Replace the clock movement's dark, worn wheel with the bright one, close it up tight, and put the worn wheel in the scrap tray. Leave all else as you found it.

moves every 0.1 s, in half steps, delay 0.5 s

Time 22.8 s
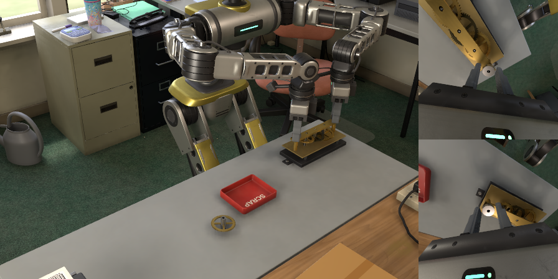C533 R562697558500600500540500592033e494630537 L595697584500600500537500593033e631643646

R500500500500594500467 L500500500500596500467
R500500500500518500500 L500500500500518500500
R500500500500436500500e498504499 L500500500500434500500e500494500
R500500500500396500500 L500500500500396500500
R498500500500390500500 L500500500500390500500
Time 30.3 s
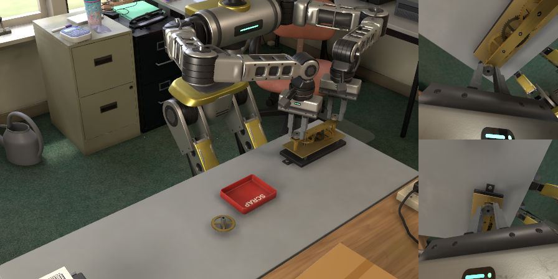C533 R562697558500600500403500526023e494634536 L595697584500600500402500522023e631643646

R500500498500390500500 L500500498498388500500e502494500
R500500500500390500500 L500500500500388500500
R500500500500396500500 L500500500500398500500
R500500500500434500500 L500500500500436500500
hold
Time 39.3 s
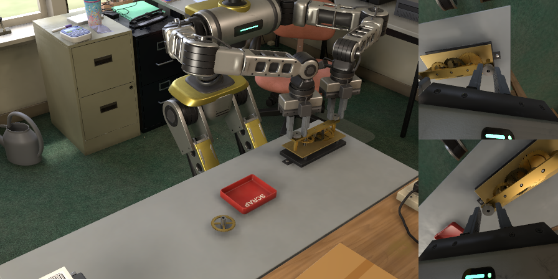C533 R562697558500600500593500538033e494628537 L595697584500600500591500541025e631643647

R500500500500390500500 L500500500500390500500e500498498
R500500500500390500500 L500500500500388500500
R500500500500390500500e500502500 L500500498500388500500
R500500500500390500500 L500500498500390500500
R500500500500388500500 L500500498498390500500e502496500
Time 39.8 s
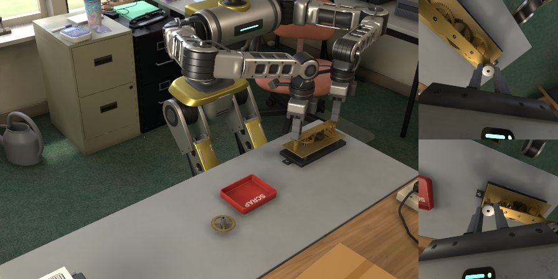C533 R562697558500600500515500599024e494631536 L595697584500600500512500599025e631643646

R500500500500388500500 L500500498498390500500
R500500500500390500500 L500500498500390500500
R500500500500390500500 L500500498500390500500
R500500500500390500500e500500500 L500500498498390500500e502496501
R500500500500390500500 L500500498498390500500
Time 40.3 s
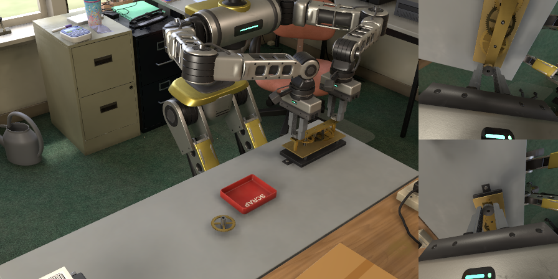C533 R562697558500600500422500563024e494633536 L595697584500600500420500560025e631643646

R498500500500390500500 L500500498500388500500
R498500500500390500500 L500500498500388500500
R498500500500390500500 L500500498498390500500e502498501
R498500500500388500500 L500500500498390500500
R498500500500396500500 L500500500500398500500
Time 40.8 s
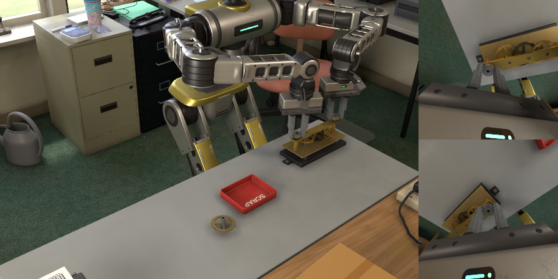C533 R562696558500600500407500464024e494634536 L595697584500600500408500461025e631643646

R498500500500436502500 L500500500500436500500
R498500499500478502500
L500500500500496500500
hold
hold
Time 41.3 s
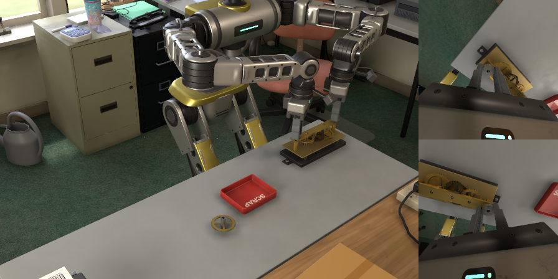C533 R562696558500600500484500401024e494636536 L595696584500600500487500401025e631643646

R498500500500546500510e498488500 L500500500500546498510e502496500
R498500500500594500509 L500500500500592498509
R500500500500610500500 L500500500500610500500
R502500500500610500500 L500500500500610500500e502498500
R502500500500610500500 L500500500500610500500
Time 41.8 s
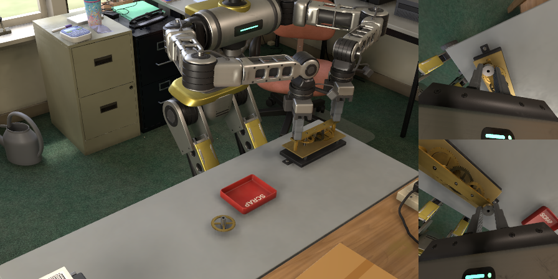C533 R562696558500600500502500400024e494637536 L595696584499600500506500400025e631643646

R500500500500610500500 L500500500500610500500
R500500500500610500500 L500500500500610500500
R500500500500610500500e498490500 L500500500500610500500e500494498
R500500500500610500500 L500500500502610500500
R500500500500610500500 L502500500500610500500
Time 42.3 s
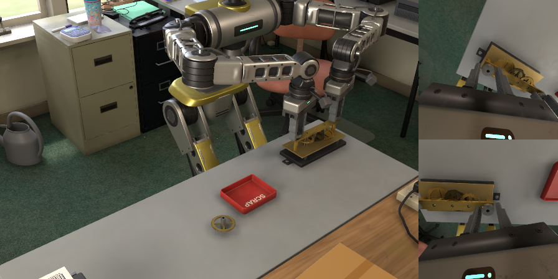C533 R562696558500600500426500433033e494635536 L595696584500600500428500431034e631643646

R500500500500610498500 L500500500500610500500
R500500500500612498500 L500500500500610498500
R500500500500610500500e500488502 L498500499500612498500e500496498
R500500500500610500500 L500500500500612500500
R500498500500610500500 L500500500500610500500
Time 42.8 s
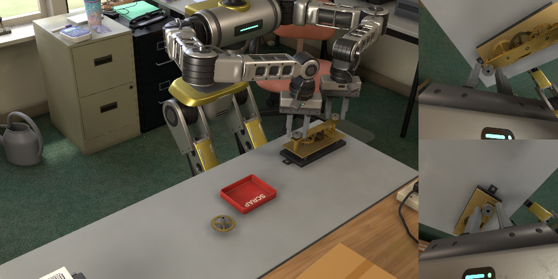C533 R562697558500600500405500530033e494633536 L595696584500600500404500527034e631643646

R500500500500610500500 L500500500500610500500
R500500500500610500500 L500500500500610500500e500496500
R500500500500610500500 L500500500500610500500
R500500500500610500500 L500500500500610500500
R500500500500610500500e499486502 L500500500500610500500
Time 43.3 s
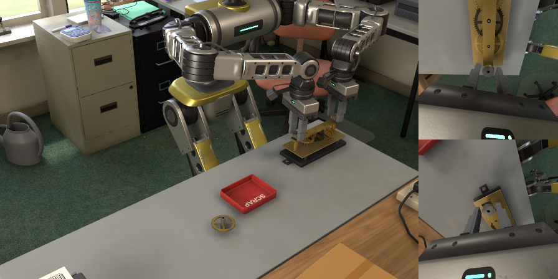C533 R562697558500600500478500598033e494631536 L595696584500600500475500597034e631643646

R500500500500610500500 L500500500500610498500
R500500500500596500467 L500500500500594498467e502494500
R500500500500518500500 L500500500500518500500
R500500500500436500500 L502500500500436500500
R500500500500398500500 L500500500500396500500
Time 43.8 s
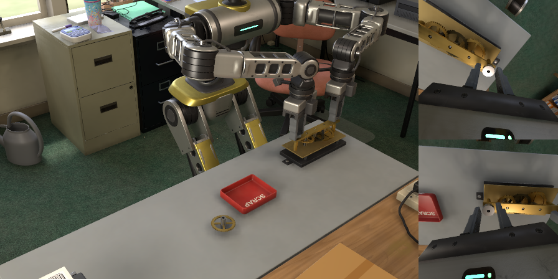C533 R562697558500600500573500568033e494629537 L595696584500600500571500570034e631643647

R500500500500390500500 L500500500500390500500e502498501
R500500500500388500500 L500500500498390500500
R500500500500388500500e500502500 L500500500498388500500
R500500500500390500500 L500500500500388502500
R500500500500390500500 L500500500500390502500e502498500
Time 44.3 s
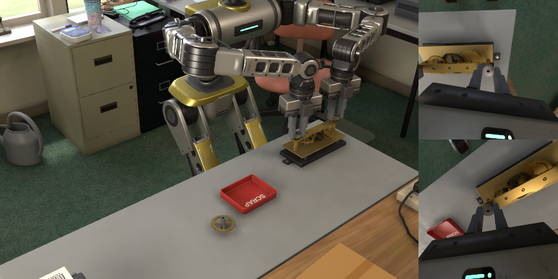C533 R562697558500600500577500564023e494629537 L595697584500600500575500567024e631643646

R500500500500390500500 L500500498500390500500
R500500500500390500500 L500500498500390500500
R500500500500390500500 L500500500498390500500
R500500500500390500500 L500500500498390500500e502496500
R500500500500388500500 L500500500500390500500
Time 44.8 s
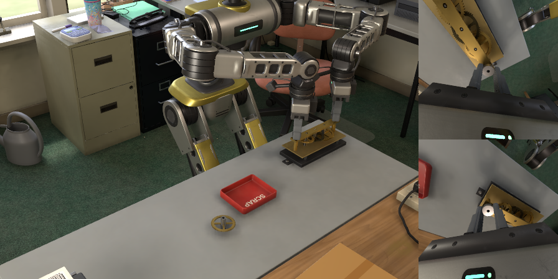C533 R562696558500600500494500600023e494631536 L595696584500600500490500600024e631643646

R500500500500388500500 L500500498500390500500
R500498500500390500500e500502500 L500498498500390500500
R500498500500390500500 L500498498500390500500e502496500
R500496500500390500500 L500496500500388500500
R500496500500390500500 L500496500498388500500
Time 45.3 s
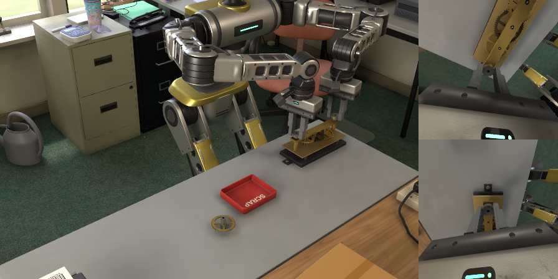C533 R562696558500600500411500545023e494634536 L595696584500600500409500542024e631643646

R500494500500390500500 L500494500498390500500e502496500
R500494500500390500500 L500494500500390500500
R500492500500390500500 L500494500500390500500
R500492500500396500500e500504500 L498498500500398500500e500496500
R498498500500436500500e498496500 L498500500500436500500
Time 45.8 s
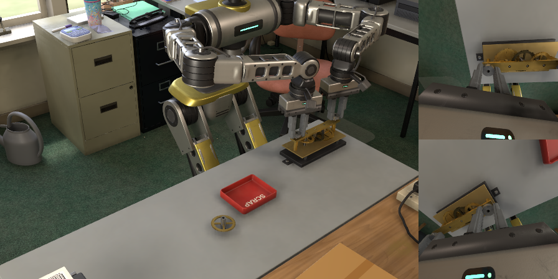C533 R562696558500600500416500446023e494635536 L595696584500600501418500442024e631643646

R498500499500478500500 L500500500500478500500
hold
L500500500500500500500
R500498500 L500496500500502500500
R500482500 L501480498500516500500
